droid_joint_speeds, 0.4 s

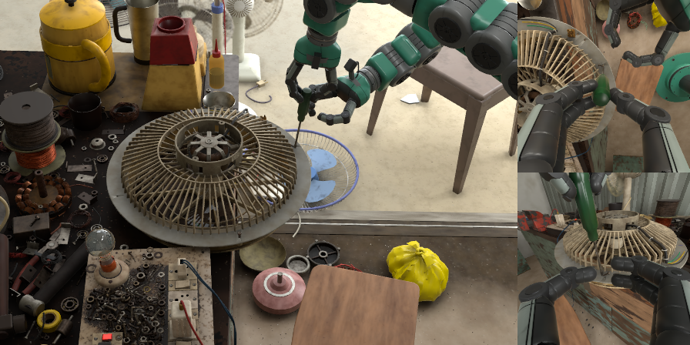R joints 6 19 13 24 82 22 -64, 758 -100 127, 52 83 -18, 85 -53 0, 16, tips 0 -17 129, 12 16 130, -12 16 130. L joints -37 19 11 5 -12 31 29, 763 -47 217, 12 -3 -99, -97 -21 -11, 12, tips 0 14 145, 12 -16 146, -12 -13 146. Camera 435 1195 1163, 24 -70 -67, -94 -35 3

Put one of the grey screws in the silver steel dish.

[0.00, 0.00, 0.00, 0.00, 0.00, 0.00, 0.00, 0.87, 0.000, 0.000, 0.000, 0.000, 0.000, 0.000, 0.000, 0.000, 0.000, -0.06, 0.01, 0.03, -0.01, -0.04, 0.01, 0.44, 1.00, 0.000, 0.000, 0.000, 0.000, 0.000, 0.000, 0.000, 0.000, 0.000]
